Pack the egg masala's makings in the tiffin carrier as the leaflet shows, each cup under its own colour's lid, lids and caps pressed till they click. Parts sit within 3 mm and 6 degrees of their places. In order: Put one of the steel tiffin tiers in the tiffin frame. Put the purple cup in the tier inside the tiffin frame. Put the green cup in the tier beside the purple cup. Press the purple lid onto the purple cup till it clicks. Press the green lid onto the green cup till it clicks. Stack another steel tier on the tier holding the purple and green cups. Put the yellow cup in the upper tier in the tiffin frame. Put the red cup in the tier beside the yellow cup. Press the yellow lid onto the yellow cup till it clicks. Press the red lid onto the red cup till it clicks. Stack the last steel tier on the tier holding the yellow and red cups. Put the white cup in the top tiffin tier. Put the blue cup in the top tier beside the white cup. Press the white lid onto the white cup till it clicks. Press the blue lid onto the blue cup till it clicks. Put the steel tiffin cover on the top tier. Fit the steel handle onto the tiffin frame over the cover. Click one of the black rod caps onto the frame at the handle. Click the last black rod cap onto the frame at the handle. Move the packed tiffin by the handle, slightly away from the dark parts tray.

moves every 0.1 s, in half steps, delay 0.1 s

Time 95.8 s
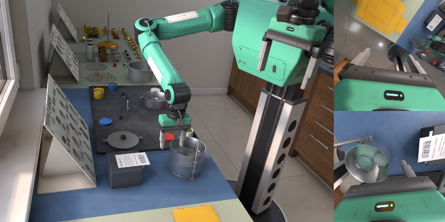C527 R523656488500600500405500470067e489571569 L575557415500600500441500581110e663530402

R475410539500502500500
R458434565500508500500e476456573
R445464586500512500500e478468592
R438484595500514500500
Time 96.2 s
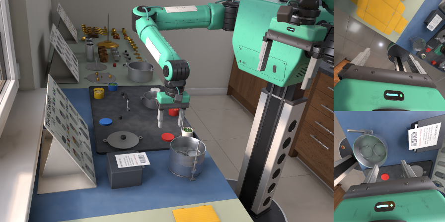C527 R518638496500600500404500473067e485560579 L575557415500600500441500581110e663530402

R438496595500516500500
R438500595502516499500
R438502595502516499500
R438504595500516500500e508494601
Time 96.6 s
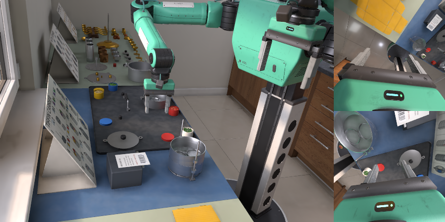C527 R505637516500600500401500484067e482558602 L575557415500600500441500581110e663530402

R439506597501516502500e513492597
R441508597501516502500e517494593
R440510595500516500500e521494587
R438512595502516499500e525498585
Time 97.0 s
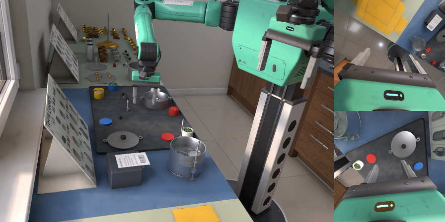C527 R492638536500600500400500496067e485556624 L575557415500600500441500581110e663530402

R440512595502516499500e528504577
R440514595500516500500e530502572
R440514595501516502500e531498567
R440514595501516502500e531496563
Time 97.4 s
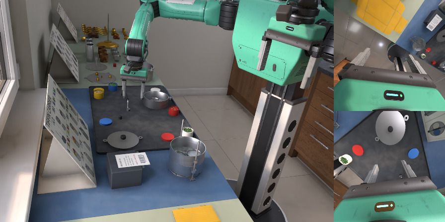C527 R479641555501600500400501507067e491556642 L575557415500600500441500581110e663530402

R440514595500516500500
R441512592500516500500
R442514594501516502500
R442514594501516502500
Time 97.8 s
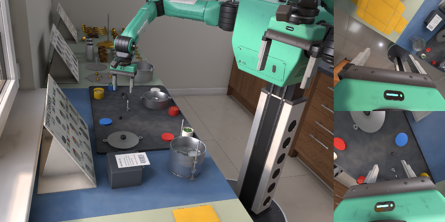C527 R466644575501600500402501519067e498556656 L575557416500600500441500581110e663530402

R442514594500516500500
R441514592500516500500
R439514593501516502500
R442516594501516502500e510494513
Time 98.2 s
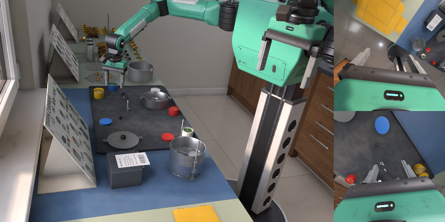C527 R453648595501600500405501531067e504556663 L575557416500600500441500581110e663530402

R444518593501516502500
R443518591501516502500
R444526589500516500500
R445536586500516500500
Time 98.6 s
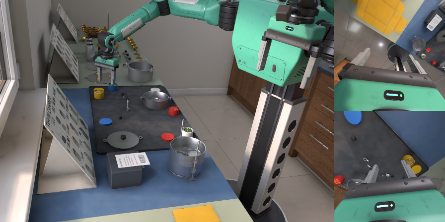C527 R440652615500600500409500542067e506556666 L575557416500600500441500581110e663530402

R452546577501514502500
R463554561501514502500
R476554541501510502500
R490542522501506502500
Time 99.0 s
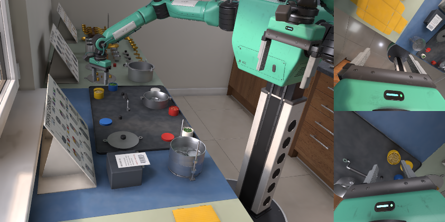C527 R429662631501600500414501552067e503560662 L575557416500600500441500581110e663530402

R499524507
R503508501
hold
hold
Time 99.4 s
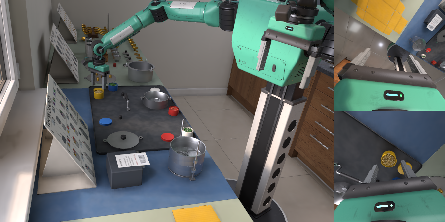C527 R427669634500600500416500554067e501563659 L575557416500600500441500581110e663530402

hold
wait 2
R503496497
hold
hold
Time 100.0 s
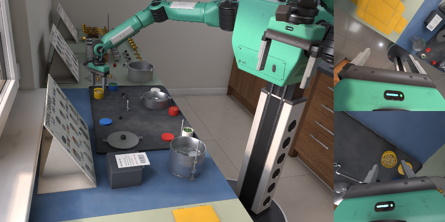C527 R427669634500600500416500554067e501563659 L575557416500600500441500581110e663530402

hold
R504516498
R504538498
R504548498
R502544499
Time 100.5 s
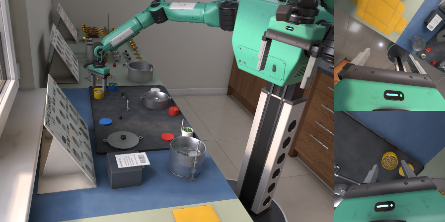C527 R428673633500600500416500554067e500565657 L575557416500600500441500581110e663530402

R503526501
R503506501
hold
hold
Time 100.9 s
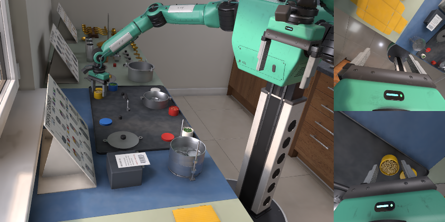C527 R427679633500600500416500554067e499568655 L574557416500600500441500581110e663530402

R502496499500500500460
R502498499500500500460
R502498499500500500460
R503498501500500500490
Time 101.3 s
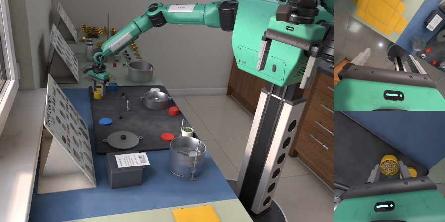C527 R427679633500600500416500554052e499568654 L575557416500600500441500581110e663530402

R503494501500500500490
R502482499500500500490
R502462499e501478508
R505434496
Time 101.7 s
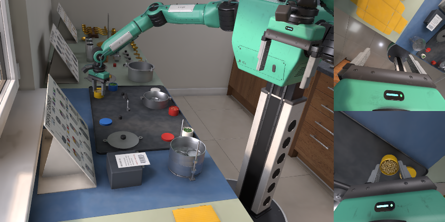C527 R427677633500600500416500554052e499567655 L574557416500600500441500581110e663530402

R510412492
R526408474500506500500
R543414454500510500500
R557434435500512500500
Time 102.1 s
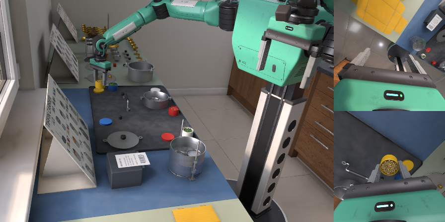C527 R431660629499600500417500556052e503559663 L575557416500600500441500581110e663530402

R564448425499512498500
R571460420501512497500
R572468420501514497500
R573474417500514500500
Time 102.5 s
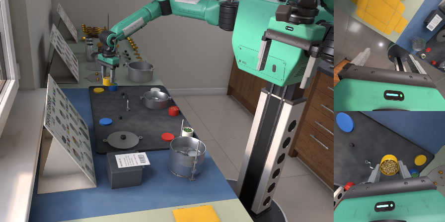C527 R445650613500600500423500563052e508555669 L575557416500600500441500581110e663530402

R573476417500512500500
R575478414500512500500e486494487
R573480415499512498500e480494478
R573480417499512498500
